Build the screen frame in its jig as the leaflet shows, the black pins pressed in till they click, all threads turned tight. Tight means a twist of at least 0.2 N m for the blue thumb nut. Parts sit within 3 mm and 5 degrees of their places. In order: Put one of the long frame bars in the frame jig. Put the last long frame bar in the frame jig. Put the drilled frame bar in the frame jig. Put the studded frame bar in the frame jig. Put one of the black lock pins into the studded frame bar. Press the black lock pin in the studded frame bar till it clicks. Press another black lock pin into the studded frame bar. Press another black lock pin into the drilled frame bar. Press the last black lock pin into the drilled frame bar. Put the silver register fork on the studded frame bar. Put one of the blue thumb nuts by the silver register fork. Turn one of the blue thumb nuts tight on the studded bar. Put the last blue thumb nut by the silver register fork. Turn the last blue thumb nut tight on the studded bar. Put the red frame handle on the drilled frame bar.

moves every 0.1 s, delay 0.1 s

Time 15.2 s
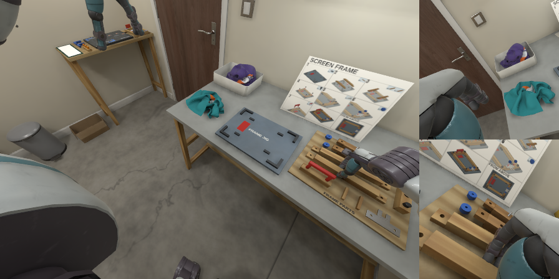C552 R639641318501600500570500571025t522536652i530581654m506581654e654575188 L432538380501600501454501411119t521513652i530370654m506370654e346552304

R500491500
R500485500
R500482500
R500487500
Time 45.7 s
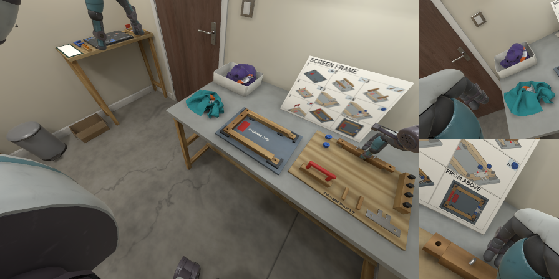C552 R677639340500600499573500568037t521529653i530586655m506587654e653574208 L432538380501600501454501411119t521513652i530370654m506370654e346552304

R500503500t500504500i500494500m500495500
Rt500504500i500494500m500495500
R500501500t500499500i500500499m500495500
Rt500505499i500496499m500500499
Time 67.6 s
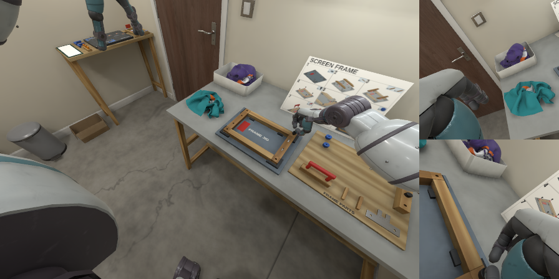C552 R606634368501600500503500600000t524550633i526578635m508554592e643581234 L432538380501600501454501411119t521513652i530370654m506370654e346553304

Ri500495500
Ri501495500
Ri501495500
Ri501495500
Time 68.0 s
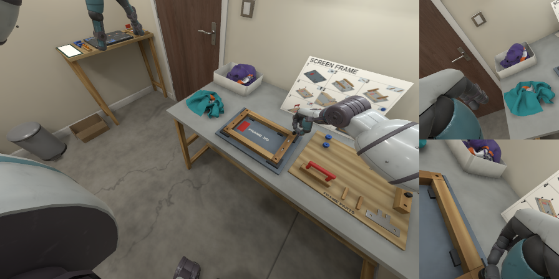C552 R606634368501600500503500600000t524551633i527572636m508554593e643581234 L432538380501600501454501411119t521513652i530370654m506370654e346553304

Ri501495500
Rt500502499i500498499
Rt500503498i500498498m500500497
Rm500499496
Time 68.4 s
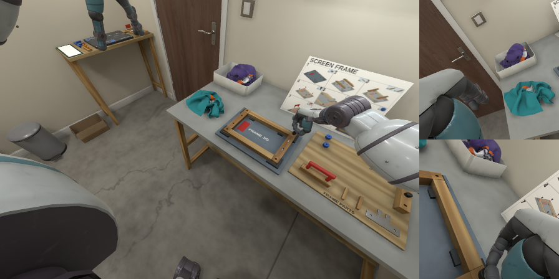C552 R606634368501600500503500600000t524551634i528568636m508554593e643581234 L432538380501600501454501411119t521513652i530370654m506370654e346553304

Rt500503499i500498499
R500501500m500500496
R500504500
R500507500m500501497
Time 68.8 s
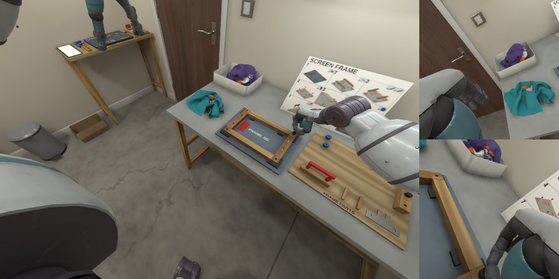C552 R606634368501600500503500600000t524552633i527568635m509554589e643581234 L432538380501600501454501411119t521513652i530370654m506370654e346553304

R500508500
R501507500t500502499i500499499
R501509500i500498500
R501512499t501505497i501495498m500500499
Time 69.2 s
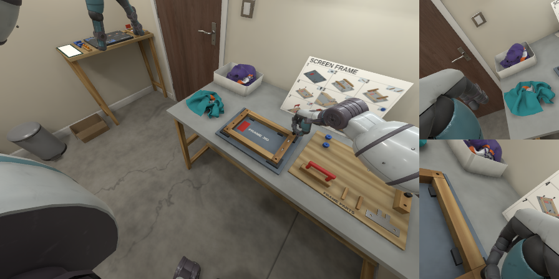C552 R606637368501600500503500600000t524552633i527568635m509555586e643582234 L432538381501600501454501411119t521513652i530370654m506370654e346553304

R501514499t501507497i501493498m500500497
R501515499i501494498m500500496
R501515499
Rm500500496
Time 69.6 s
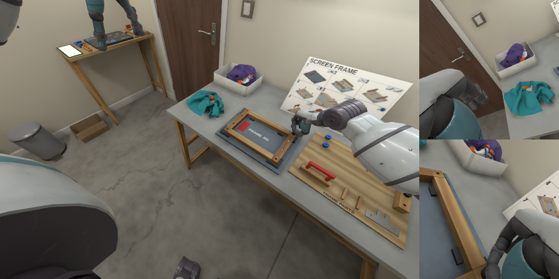C552 R606637369501600501503499600000t524552632i528567634m509555583e643583235 L432538381501600501454501411119t521513652i530370654m506370654e346553305

hold
R501509500499500500500m500501497
R501509499
hold
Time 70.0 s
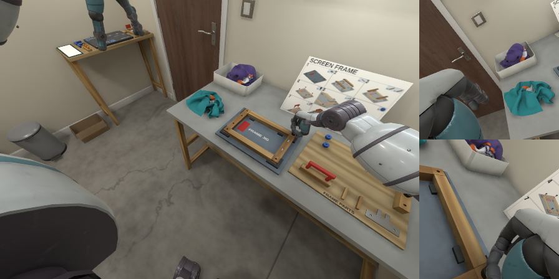C552 R606639369500600500503500600000t524553632i528567634m509555579e643583235 L432538381501600501454501411119t521513652i530370654m506370654e346553305

R501505499
R501496499
R506486495t502505498i501495499m500500501e507490496
R517479485t501497499i500502499m500499505e513485484
R529479473t501487502i499511501m500501509e517484471
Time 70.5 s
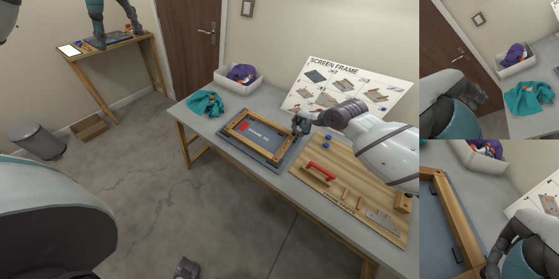C552 R607636367500600499503501600000t524553633i528567635m509556579e643581233 L432538380501600500454501411119t521513652i530370654m506370654e346552304

R537486465t500482501i498515500m500499512e517485461
R541492463i498512501m500499510e516486457
R541495463500499500500e515486457
R541497462
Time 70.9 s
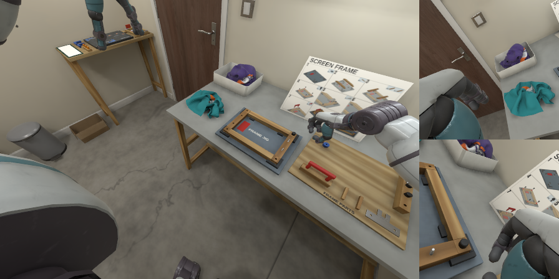C552 R621630355501600500503500600011t524537634i526581635m509555591e651575219 L432538380501600501454501411119t521513652i530370654m506370654e346553304

R541497462
R542497462
R541500462499499501500
R541501462e505483462
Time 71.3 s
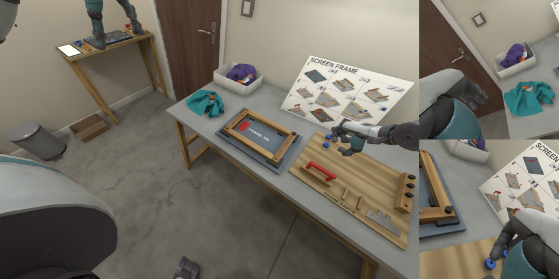C552 R639628338501600500502500600014t524534634i526582635m509554593e655569200 L432537380501600501454501411119t521513652i530370654m506370654e346552304

R541501463
R542501463500499500500
R541504462
R542503462
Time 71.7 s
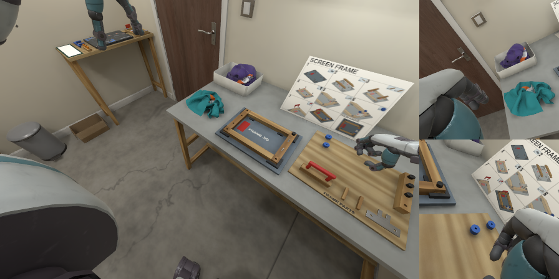C552 R656628322501600500500500600014t524534634i526582635m509554593e657563184 L432538380501600501454501411119t521513652i530370654m506370654e346553304

R541504462
R541506462
R541508463500499500500e498486476
R538510466
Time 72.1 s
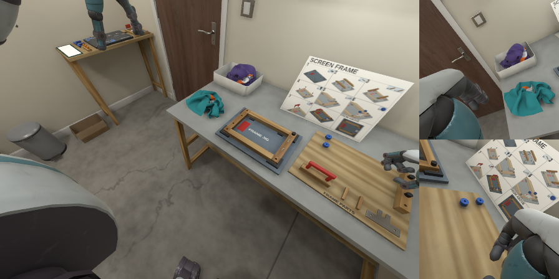C552 R673630306501600500500500600014t524534634i526582635m509554593e656558171 L432538380501600501454501411119t521513652i530370654m506370654e346553304

R531514472
R521515480
R510509490
R503503498
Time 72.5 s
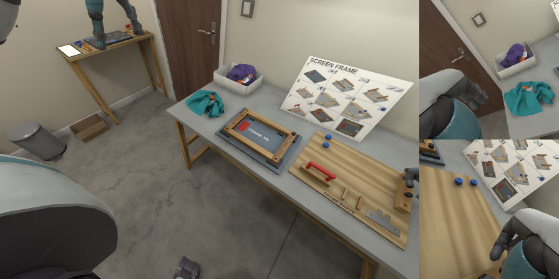C552 R687635294501600500499500600014t524534634i526582635m509554593e655555164 L432538380501600501454501411119t521513652i530370654m506370654e346553304

hold
hold
hold
R500506500
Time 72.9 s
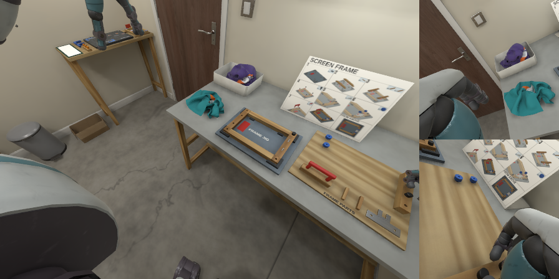C552 R688636293501600500499500600014t524534634i526582635m509554593e655555164 L432538380501600501454501411119t521513652i530370654m506370654e346552304

R500512500
R500513500
R500510500t500502499i500498500
R500506500t500506499i500495500
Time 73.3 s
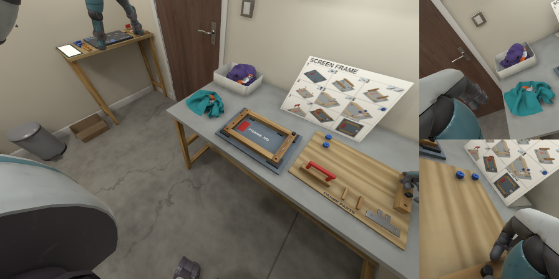C552 R688639293501600499499501600014t524534634i526582635m509554593e655556165 L432538380501600501454501411119t521513652i530370654m506370654e346552304

R500503500t500505500
Ri501495500
Ri501495500
Rt500501500i501495500
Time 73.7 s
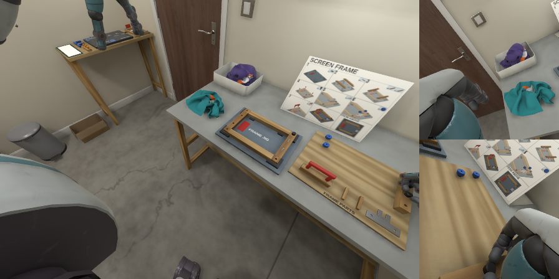C552 R688641293501600500499500600007t524539633i526577635m509554593e655557165 L432538380501600501454501411119t521513652i530370654m506370654e346552304

Rt500496500i500495500
Rt500500499i500499499
R500501500t500503498i500498498m500500497
Rt501506497i501496497m500499496
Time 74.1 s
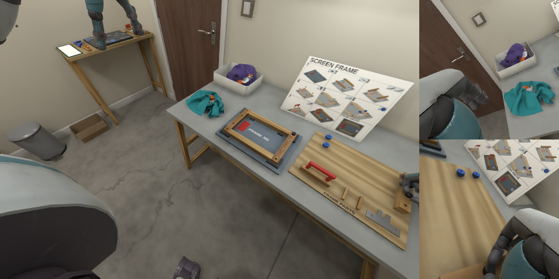C552 R688641293501600500499500600006t524537633i527573635m509554593e655557165 L432538380501600501454501411119t521513652i530370654m506370654e346552304

R500500500t501505498
R500496500t501506498i501495498m500500496
R500492500m500500496
R500489500m500500496
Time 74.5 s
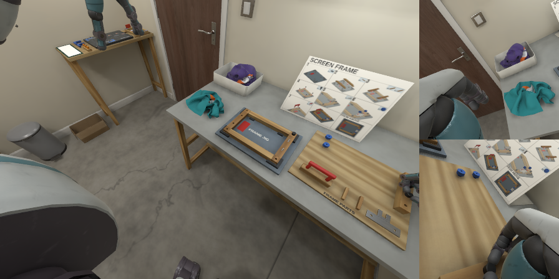C552 R688641293501600500499500600003t524539632i527572634m509553589e655557165 L432538380501600501454501411119t521513652i530370654m506370654e346552304

R500488500i501494498m500500496
R500487500500499500500m500500496
R500487500
R500492500m500500497
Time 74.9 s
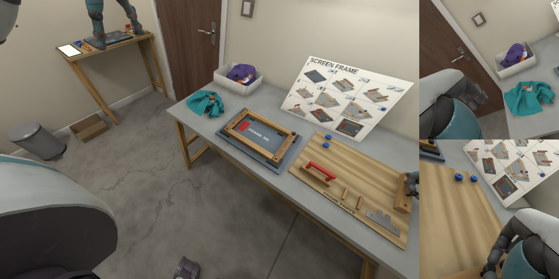C552 R688636293501600500499500600003t524540632i527572635m509554583e655555164 L432538380501600501454501411119t521513652i530370654m506370654e346552304

R500497500
Rm500501498
hold
R498499501m500502498
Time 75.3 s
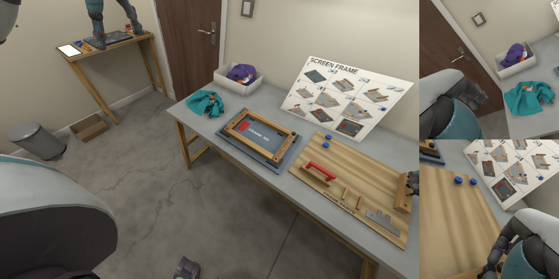C552 R688634293501600499498501600003t524540632i527572635m509554580e655554164 L432538380501600501454501411119t521513652i530370654m506370654e346552304

R488492505
R475484509
R461482513500501500500
R452485516
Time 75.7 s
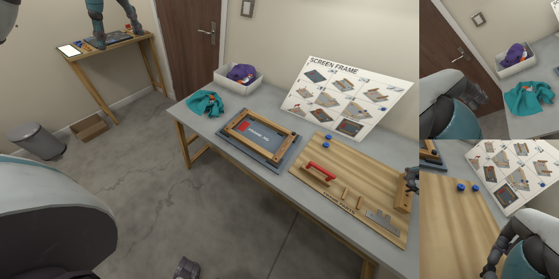C552 R680629296501600500499500600004t524540632i527572635m509556579e655554164 L432538380501600501454501411119t521513652i530370654m506370654e345552304

R449488519e502499507
R449490519
R448492519500501501500
R447493519
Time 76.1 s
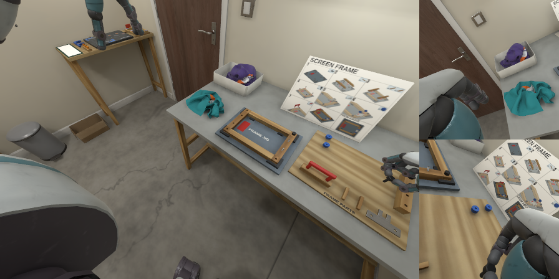C552 R659624303501600500500500600004t524540632i527572635m509556578e656553165 L432537380501600500454501411119t521513652i530370654m506370654e346552304

R447494519
R448495518
R447497519e502511524
R447497519500501500500
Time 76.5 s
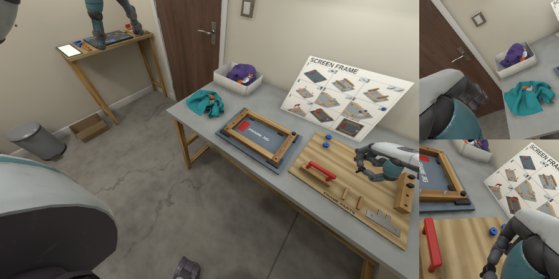C552 R636622311500600500501500600004t524540632i527572635m509556578e657558173 L432537380501600501454501411119t521513652i530370654m506370654e346552304

R448498519
R448500518
R447501519
R447502519500501500500e495519539
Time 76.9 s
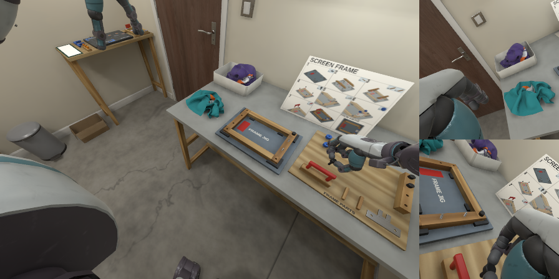C552 R614621319501600500502500600004t524540632i527572635m509556578e657564185 L432537380501600501454501411119t521513652i530370654m506370654e346552304

R447504519e493520541
R448507519e491522542
R449512518e488525542
R453515517500501500500e486525540
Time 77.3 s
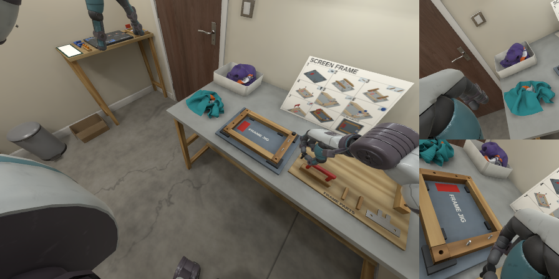C552 R592624327500600500503500600004t524540632i527572635m509556578e654574202 L432538380501600500454501411119t521513652i530370654m506370654e346552304

R463522513e486523530
R475525508
R488517504
hold
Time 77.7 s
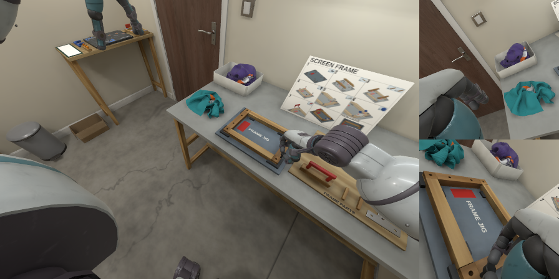C552 R578633332500600499504501600004t524540632i527572635m509556578e648583215 L432538380501600501454501411119t521513652i530370654m506370654e346552304

hold
hold
R494502499
R490504499501500500500
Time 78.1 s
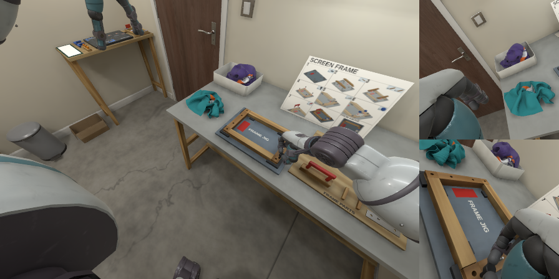C552 R577633332500600500504500600004t524540632i527572635m509556578e647584216 L432537380501600501454501411119t521513652i530370654m506370654e346552304

R492505499
R498504500
R501504501
R500505500
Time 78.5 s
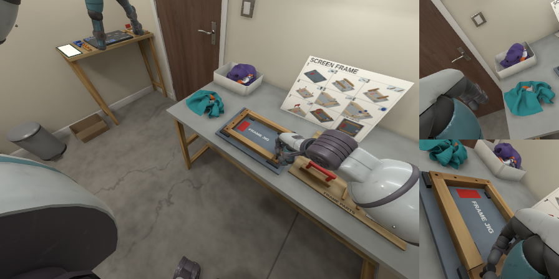C552 R575635332500600500503500600004t524540632i527572635m509556578e647586216 L432538380501600501454501411119t521513652i530370654m506370654e346552304

R500504500
hold
hold
hold
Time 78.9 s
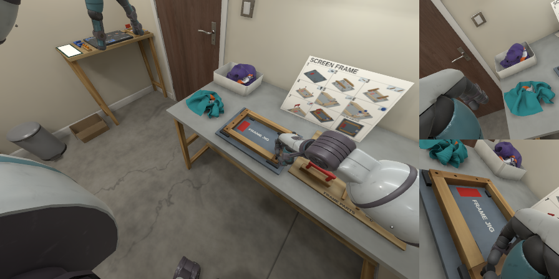C552 R575636332500600500503500600004t524540632i527572635m509556578e646587216 L432538380501600501454501411119t521513652i530370654m506370654e346552304

R500503500t501511497i502489494m500499502
R500506500t503520492i504481489
R500507500t504524488i505477484m500500501
R500507501t504524488
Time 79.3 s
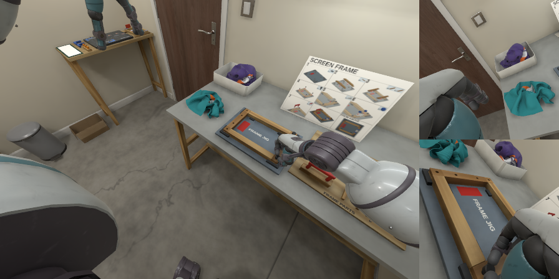C552 R575637332500600500503500600002t524541632i527572636m509555580e646587216 L432538380501600501454501411119t521513652i530370654m506370654e346552304

R499508500t504525488i506475483m500501499
R499510500
R500511500m500500499
R500511500
